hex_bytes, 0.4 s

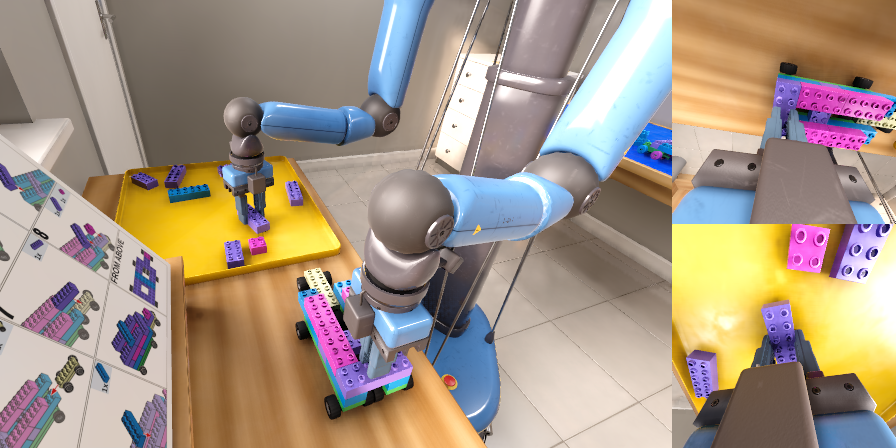R -162 447 661, 0 100 -1, -77 -1 -64, 31. L 77 385 260, 0 100 0, -38 0 93, 12. Base. Camera 472, 4 57 82, 100 -7 0

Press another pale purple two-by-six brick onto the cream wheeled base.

AD78A064E8097FA898FEC800800800800800800E01800800800
